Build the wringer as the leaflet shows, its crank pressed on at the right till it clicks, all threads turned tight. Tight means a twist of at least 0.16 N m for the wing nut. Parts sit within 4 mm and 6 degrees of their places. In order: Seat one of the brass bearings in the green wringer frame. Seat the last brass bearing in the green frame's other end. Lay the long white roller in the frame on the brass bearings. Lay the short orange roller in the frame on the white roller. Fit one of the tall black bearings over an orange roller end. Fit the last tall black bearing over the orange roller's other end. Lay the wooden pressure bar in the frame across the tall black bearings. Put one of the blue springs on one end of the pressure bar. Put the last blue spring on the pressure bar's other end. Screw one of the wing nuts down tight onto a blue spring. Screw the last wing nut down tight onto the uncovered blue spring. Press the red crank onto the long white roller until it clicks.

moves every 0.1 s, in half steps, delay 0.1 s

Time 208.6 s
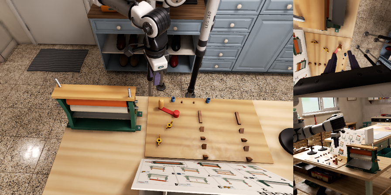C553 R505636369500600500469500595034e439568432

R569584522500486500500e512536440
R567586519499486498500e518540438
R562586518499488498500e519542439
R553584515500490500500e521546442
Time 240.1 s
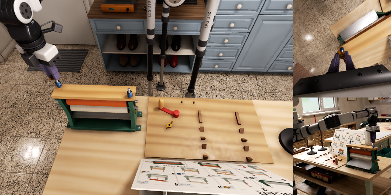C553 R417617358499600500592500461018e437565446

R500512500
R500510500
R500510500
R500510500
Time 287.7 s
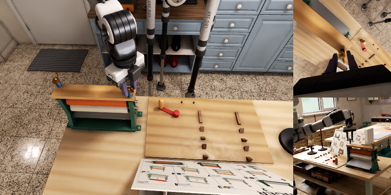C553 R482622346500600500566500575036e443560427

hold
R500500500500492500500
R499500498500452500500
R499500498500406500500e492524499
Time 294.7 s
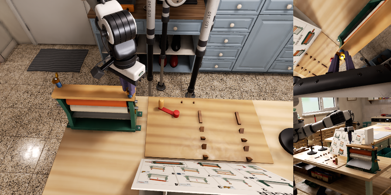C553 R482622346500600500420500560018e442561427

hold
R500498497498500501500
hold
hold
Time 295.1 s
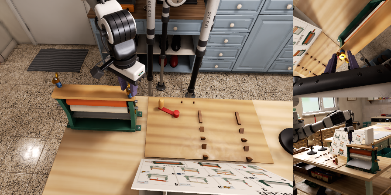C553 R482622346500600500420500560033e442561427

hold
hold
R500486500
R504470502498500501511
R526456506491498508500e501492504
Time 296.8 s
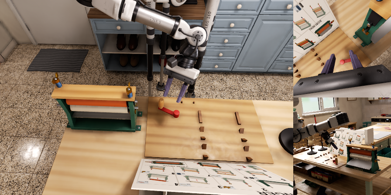C553 R520645354471583452415501552044e452566404

R535590507479498513500e569554412
R522568505481498511500e560542432
R510544502485500507500
R501520502491500505500
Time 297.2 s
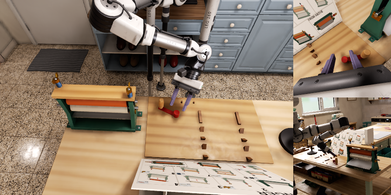C553 R526661355466573440414501550044e465577387

hold
R500500500
hold
hold
R500512500
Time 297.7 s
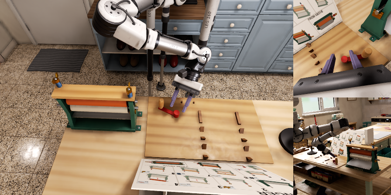C553 R526663355465571439414501551044e467579384

R498526501502498499500
R500540503
R498546501e506526492
R500544500
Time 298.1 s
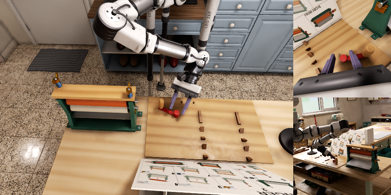C553 R526669355465571439413501550044e467583384

R500534500
R500518500
hold
hold
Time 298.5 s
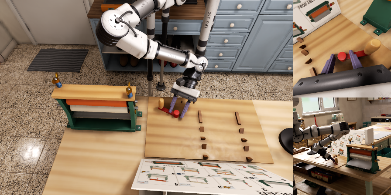C553 R526674355465571439413501550044e469587383

R500500500500500500460
R500500500500500500460
R500500500500500500460
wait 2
R500500500500500500471
hold
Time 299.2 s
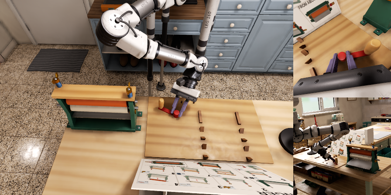C553 R526674355465571439413501550025e469587383

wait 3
R500486500
R500466500e492476507
R500436500503500497500e483450517
R501414502509502492500e472432532
R503402503520504486500e456422551
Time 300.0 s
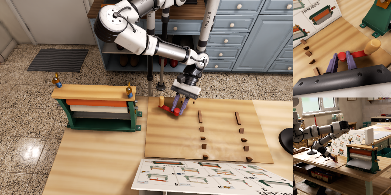C553 R526668355466572439413501550025e467583384

R504404505529506478500e451428566
R504408505532506473500e446442575
R504414507533506471500e452458573
R504416507533506471500e460474564
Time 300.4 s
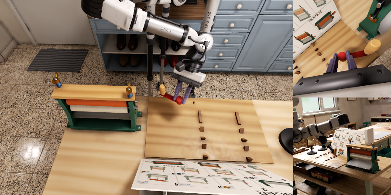C553 R527649356475585454416504554025e457568396

R507416508533506471500e468486551
R507416508535506470500e476496539
R507420508533504471500e482502528
R505434506527504477500
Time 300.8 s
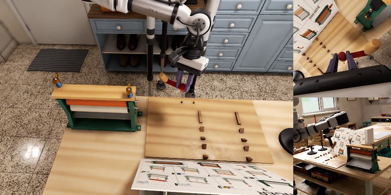C553 R528632358492597476419507559025e450565408

R504456505520504486500
R503478503510502494500
hold
hold
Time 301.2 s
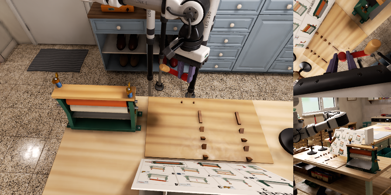C553 R529621359503600491422508562025e449565410

R500500500500500500500
hold
B501496500
B504489500
B507480501
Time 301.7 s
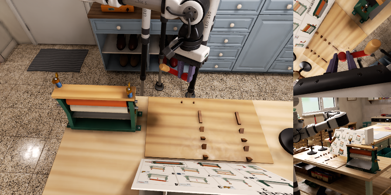C553 R528621359503600491422508562025e448566410

B510473501
B512466501
B513462501
B514459501
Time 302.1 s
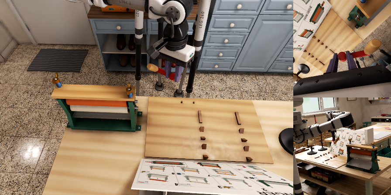C553 R516621360503600491422508561025e438566410

B514459501
B514460501
B513464501
B511468500
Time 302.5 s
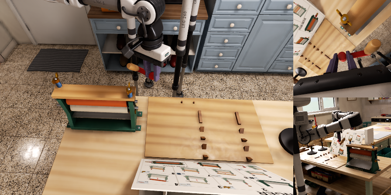C553 R499621360503600491421508561025e421566411

B509475500
B506482500
B504490501
hold
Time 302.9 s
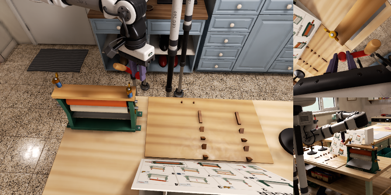C553 R489621361504600491421508561025e409566411

hold
hold
hold
hold
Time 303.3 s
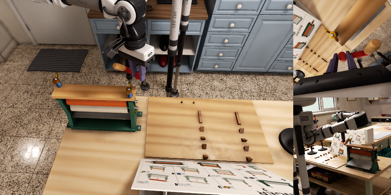C553 R489621361503600491421508561025e408566411

R488504505496500495500
R475510514492500491500
R448518525486502483500
R428526532479504476500
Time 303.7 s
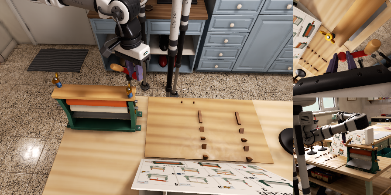C553 R486623362508599487422514561025e405568415

R413530534473504471500e435602681
R409532532471504469500
R405532528473504468500
R404534523474504469500e517630687
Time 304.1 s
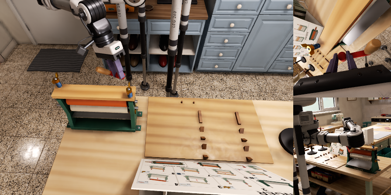C553 R469629369528591469429541557025e393588448

R402534520471504469500e546622668
R404532516471502469500
R401530510473502468500
R402530505473502468500
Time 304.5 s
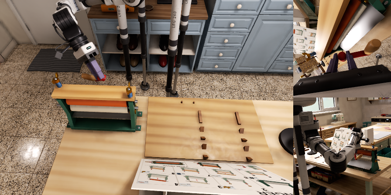C553 R449635372546574451443567548025e401614483

R402530499472504466500
R402530496470504468500
R401530492470502468500e546574492
R399528486471502469500e532560473
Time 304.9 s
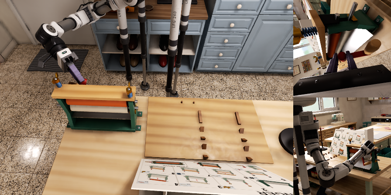C553 R429641372559550437462587533025e415635493

R399526480473502468500e519550455
R401526473473504468500e509542443
R405526465473504468500e499532430
R411526457473504471500e488522421
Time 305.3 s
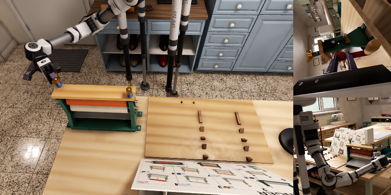C553 R408646367566522428484598515025e420646485

R439528447478502477500e488514421
R471530438484502482500e492512428
R502524446492502491500e498510452
R513516463e502508475
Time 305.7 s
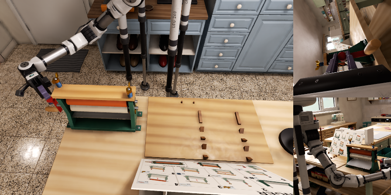C553 R397652356567500426500600501025e418650469

R511506483e502504490
R506502492e500502494
Re499500498
hold
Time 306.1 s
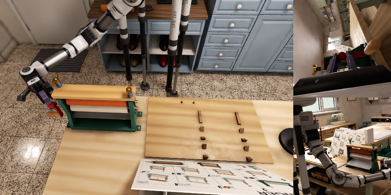C553 R399654353567500425500600501025e418651466

hold
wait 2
R502500499499500498500
R503498500
R504496499
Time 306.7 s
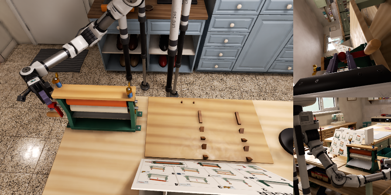C553 R399654353567500426501600500025e418651466

R506494498502500499500
R510496497
R510498497
R510498499
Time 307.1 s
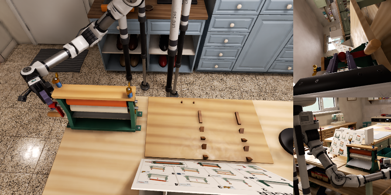C553 R401653352567500426501600501025e419651466

R510498499
R510498499
R510500499
R507500499
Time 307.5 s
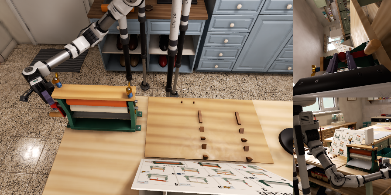C553 R403653352567500426501600501025e420652467

R506500500
hold
R503500500
hold
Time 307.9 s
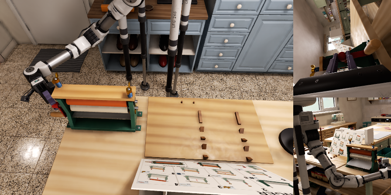C553 R404653352567500426501600501025e421653467

hold
hold
R506498500
R510498499
R517500499
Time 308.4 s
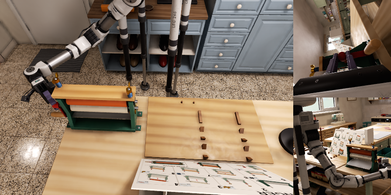C553 R405653352567500426501600501025e421653467

R520500499e506504510
R518500500
R516500500
hold
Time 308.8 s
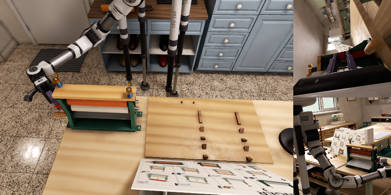C553 R408653352566500425501600501025e422654469

R509500498
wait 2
R504500499
R499500498
R493500498
R489500499
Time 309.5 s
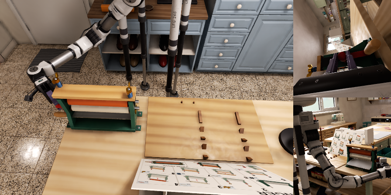C553 R408653352566500425501600501025e423655469

hold
R491500502
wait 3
R500500500500500500500
hold
hold
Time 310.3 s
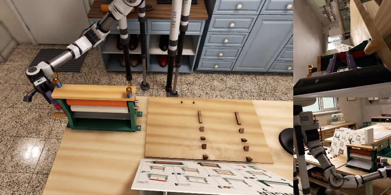C553 R407653352567500426501600501025e422654468

hold
R498500501500500500515
hold
hold
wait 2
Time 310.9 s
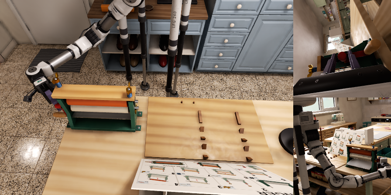C553 R407653352567500426501600501041e422654468

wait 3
R488500510500502500500
R475500523
R458496543
R451488557e489484525
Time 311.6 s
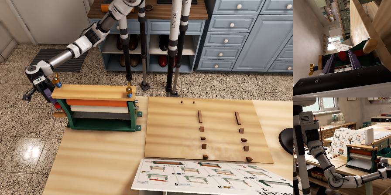C553 R405653354566500425501600501040e422654469

R458462562e487478534
R475434558e490478540
R490416547e493480538
R498418538e493480532
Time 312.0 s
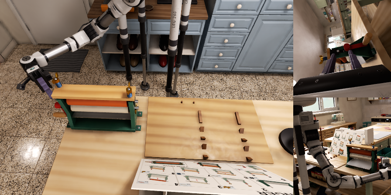C553 R397646365566500425501600501040e420650475

R501436526e494484524
R500458516
R501480507
hold
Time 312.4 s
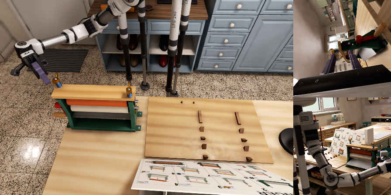C553 R397633371566500425501600501040e419647481

hold
hold
hold
hold
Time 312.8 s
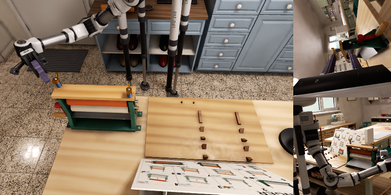C553 R397632372566500425501600501040e419647481

hold
hold
hold
hold
